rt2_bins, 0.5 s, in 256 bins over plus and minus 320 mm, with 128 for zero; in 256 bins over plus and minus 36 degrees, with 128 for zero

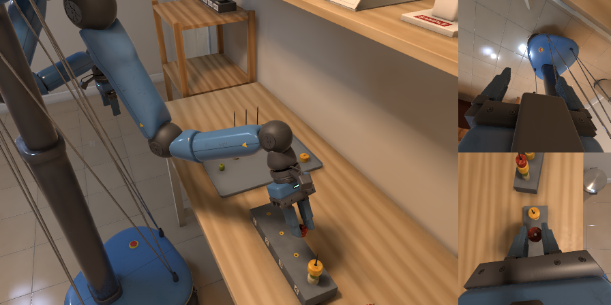R 277 -730 183, -4 -50 -87, -100 9 -1, 29. L 180 223 132, 0 0 -100, 0 -100 0, 94. Base. Camera -166 -1077 816, 46 65 -60, 80 -60 -4

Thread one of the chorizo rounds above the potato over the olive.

0 127 107 125 128 128 128 182 128 128 128 128 128 128 0 128 128 128
